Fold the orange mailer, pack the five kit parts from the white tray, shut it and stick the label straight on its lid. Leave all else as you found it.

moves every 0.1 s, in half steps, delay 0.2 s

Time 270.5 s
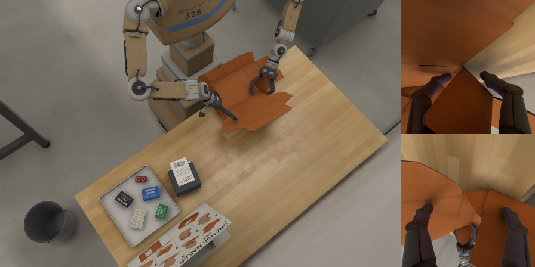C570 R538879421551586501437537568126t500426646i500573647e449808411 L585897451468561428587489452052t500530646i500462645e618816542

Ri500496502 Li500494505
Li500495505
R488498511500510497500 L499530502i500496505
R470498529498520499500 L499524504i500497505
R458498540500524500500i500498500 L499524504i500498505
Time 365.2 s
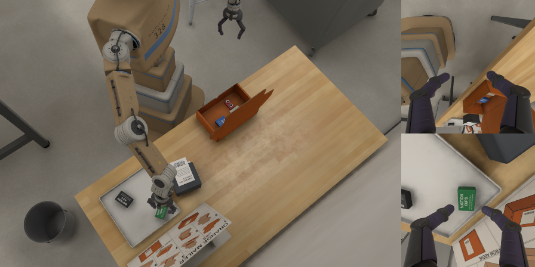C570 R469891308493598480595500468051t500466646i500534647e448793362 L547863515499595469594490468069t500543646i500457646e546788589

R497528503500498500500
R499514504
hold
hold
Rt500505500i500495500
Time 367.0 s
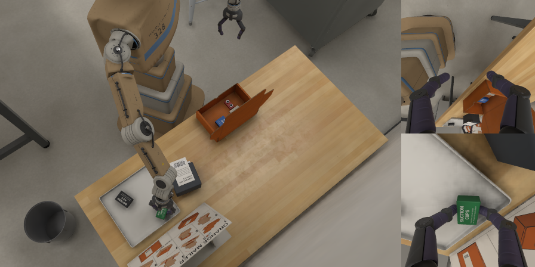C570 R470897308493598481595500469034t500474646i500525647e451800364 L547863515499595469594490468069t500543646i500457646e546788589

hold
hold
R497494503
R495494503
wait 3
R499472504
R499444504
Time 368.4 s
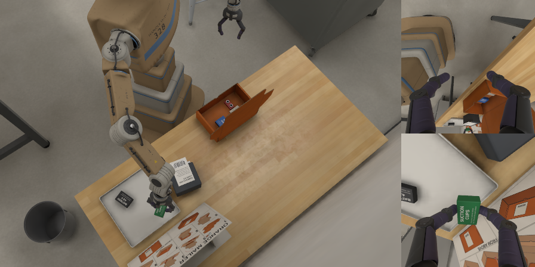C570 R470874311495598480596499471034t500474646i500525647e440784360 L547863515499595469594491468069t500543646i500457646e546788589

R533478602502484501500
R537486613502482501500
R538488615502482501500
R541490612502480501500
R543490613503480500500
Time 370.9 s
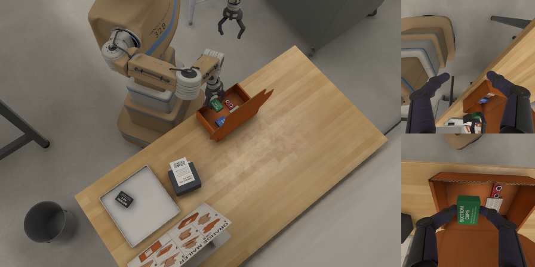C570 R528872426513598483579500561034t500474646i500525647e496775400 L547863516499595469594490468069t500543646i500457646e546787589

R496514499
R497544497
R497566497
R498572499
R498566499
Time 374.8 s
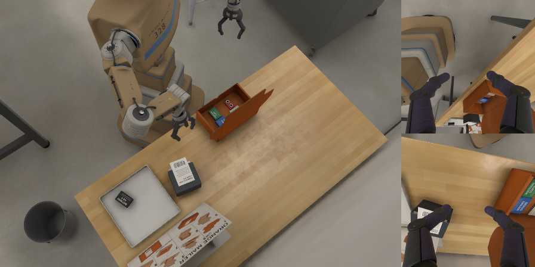C570 R487869382515598486570499571063t500460646i500539647e446775361 L547863516499595469594491468069t500543646i500457646e546787589

R414494413499492502500
R416496417499494502500
R413498414499494502500e376542533
R411498413497494500500e401520539
R411500413497492500500e423500537
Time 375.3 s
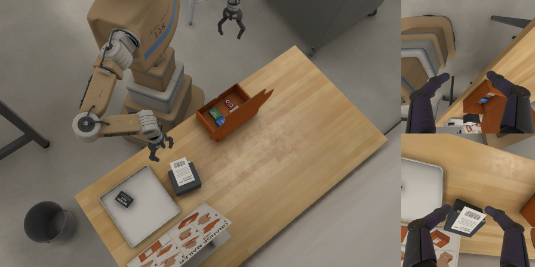C570 R464868358516598488565499576063t500460646i500539647e404787364 L547863515499595469594490468069t500543646i500457646e546787589

R411500410497492500500e440494533
R414500410497492500500
R414504413496494502500
R412506412496494502500
R413508414499492502500
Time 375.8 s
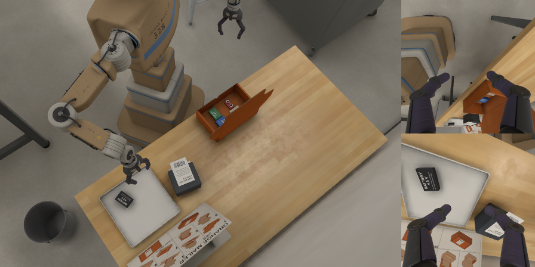C570 R443869336517598488560499580063t500460646i500539647e388786373 L547863515499595469594490468069t500543646i500457646e546788589

R420508421499492502500e515500489
R451504450
R483498483
hold
R502496504497500500500
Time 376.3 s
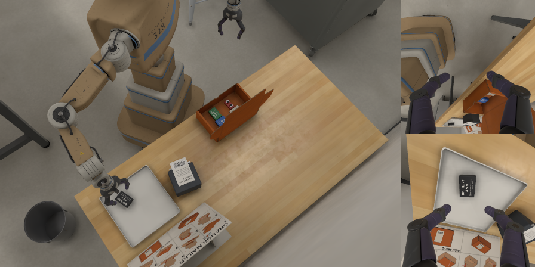C570 R427871320517598489556499583063t500460646i500539647e389785372 L547863515499595469594490468069t500543646i500457646e546787589

hold
hold
hold
hold
R500496506
R502496507
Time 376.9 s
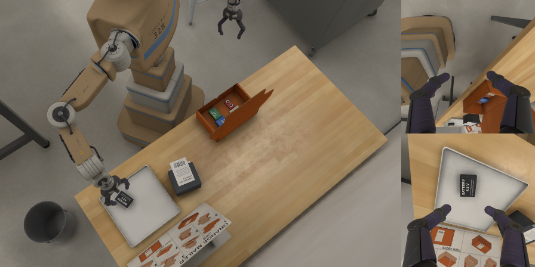C570 R427872320517598488556500583063t500460646i500539647e389785372 L547863515499595469594490468069t500543646i500457646e546787589

hold
hold
hold
R499528502
R497560500
R498572499
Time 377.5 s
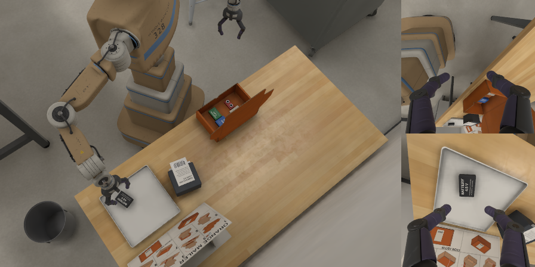C570 R427874320517598488556500583063t500460646i500539647e389786372 L547863516499595469594490468069t500543646i500457646e546787589

R498570499
R499558502
R499546502
R497538503e531498482
R497528503e530496484
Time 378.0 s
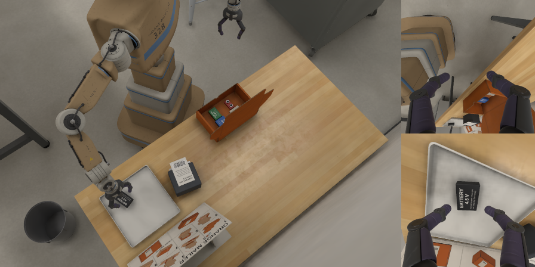C570 R427892320517598489556500583063t500460646i500539647e397788367 L547863515499595469594490468069t500543646i500457646e546787589

R497514503
hold
hold
Rt500505500i500495500
R500496503500498500500
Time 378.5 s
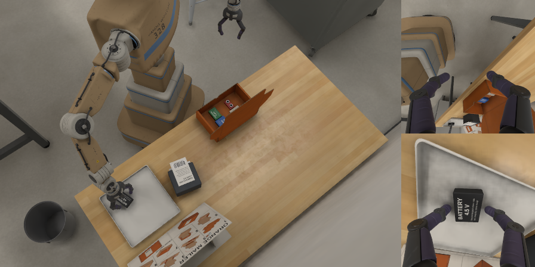C570 R427897320517598488556500583063t500460646i500539647e401788366 L547863515499595469594490468069t500543646i500457646e546787589

Rt500505500i500495500
Rt500505500i500495500
Rt500505500i500495500
Rt500505500i500495500
Rt500505500i500495500
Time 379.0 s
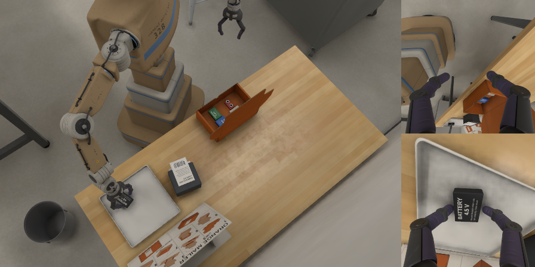C570 R427897320517598489556500583050t500467646i500533647e401788365 L547863515499595469594491468069t500543646i500457646e546787589

Rt500501500i500494500
Rt500504499i500494499
Rt500509498i500487497
Rt500515496i500481494
Ri500480494
Rt500515496i500479494
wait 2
R500470503
R500440503
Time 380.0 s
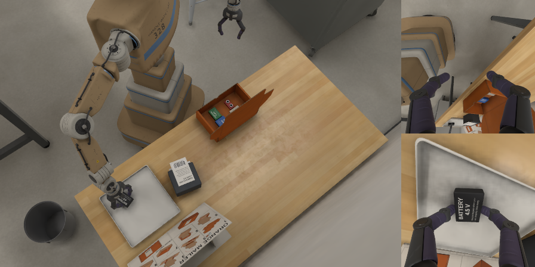C570 R427897320517598489556500583042t500470646i500529647e401788365 L547863515499595469594490468069t500543646i500457646e546787589

R499408504500502500500
R502392507
R521408528
R548436552502502501500
R569464573502504501500
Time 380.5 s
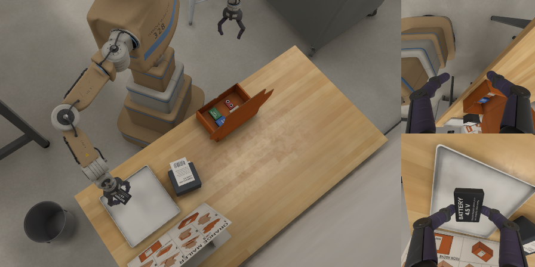C570 R429875322517598488556500583042t500470646i500529647e389783372 L547863515499595469594490468069t500543646i500457646e546787589

R580480585501504498500
R586486590501504498500
R588488588501506498500
R589490590503506500500
R588490588503506500500
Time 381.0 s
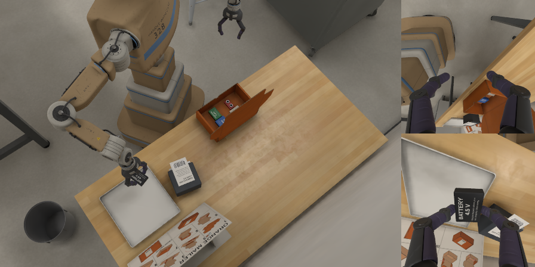C570 R451870343516598486560501580042t500470646i500529647e392783370 L547863515499595470594491468069t500543646i500457646e546787589

R588492588501504498500
R589492587501504498500
R590492585503506500500
R591492584503506500500e636500474
R591492584500506500500e645494488
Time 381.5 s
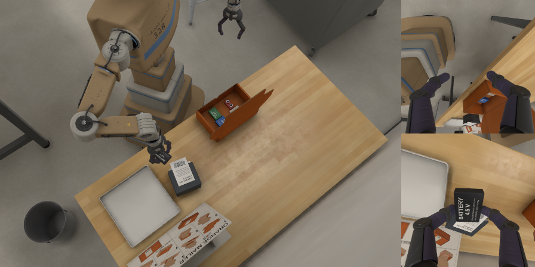C570 R477868369516598487564500576042t500470646i500529647e416784361 L547863515499595470594490468069t500543646i500457646e546787589

R591492581500506500500e654478505
R591496581501508498500e652462525
R591494578501508498500e648458543
R592496577500506500500e635474555
R597498578500506500500e624488564
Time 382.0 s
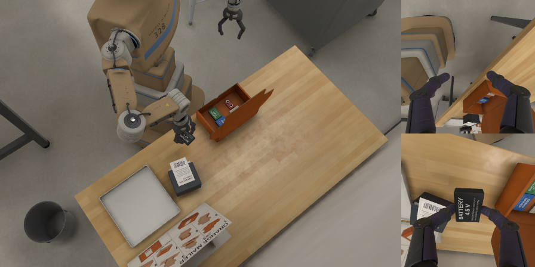C570 R500868388515598485569500573042t500470646i500529647e456777364 L547863516499595470594490468069t500543646i500457646e546787589

R598498576501506498500e614484579
R598500573501506498500e598486582
R599502569501508498500e587506586
R599502566500508497500e576510589
R600508565500506497500
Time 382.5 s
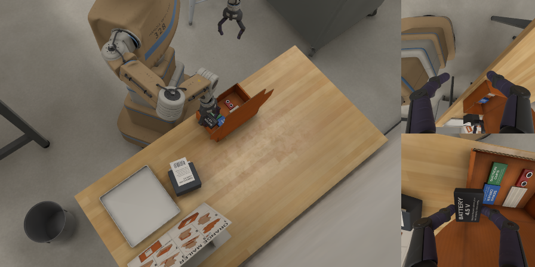C570 R530869409513598485574501567042t500470646i500529647e486774385 L547863516499595469594490469069t500543646i500457646e546787589

R601508563500506497500
R595508555500506497500
R590510548500508497500
R563506531
R525500514
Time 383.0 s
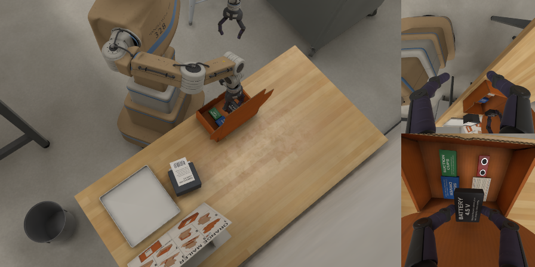C570 R555872424512598484579501562042t500470646i500529647e501781415 L547863516499595469594490468069t500543646i500457646e546787589

R501498498
hold
hold
hold
hold
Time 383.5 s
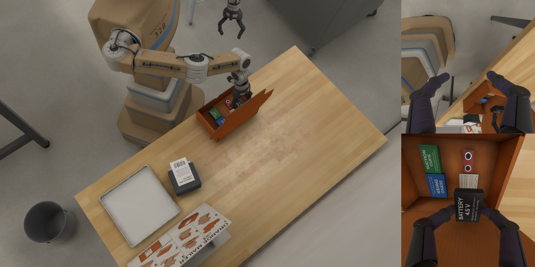C570 R558872425513598483579500562042t500470646i500529647e502783420 L547863516499595469594490468069t500543646i500457646e546787589

R493496496e502496501
Re502496501
hold
R494498498
hold
